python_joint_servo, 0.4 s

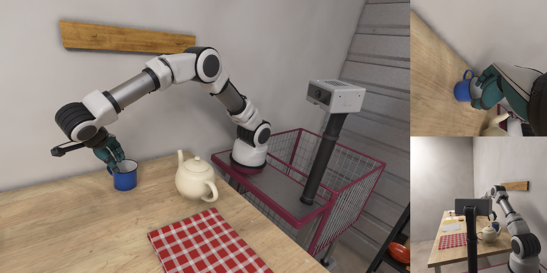R joints -1 44 6 72 -32 98 105, 854 -141 111, -42 8 -91, -19 -98 0, 35, tips 15 22 124, 21 72 126, 4 72 125, -12 73 122. Camera 991 500 514, -55 -73 -41, -82 56 11
arm.servo_j([-0.022, 0.770, 0.106, 1.260, -0.564, 1.715, 1.831])
arm.gripper.move(0.035)
arm.move_thumb(0.015, 0.022, 0.124)
arm.move_index(0.021, 0.072, 0.126)
arm.move_middle(0.004, 0.072, 0.125)
arm.move_ring(-0.012, 0.073, 0.122)

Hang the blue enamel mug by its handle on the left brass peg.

arm.servo_j([-0.016, 0.786, 0.123, 1.360, -0.561, 1.631, 1.914])
arm.move_thumb(0.015, 0.022, 0.125)
arm.move_middle(0.004, 0.073, 0.125)
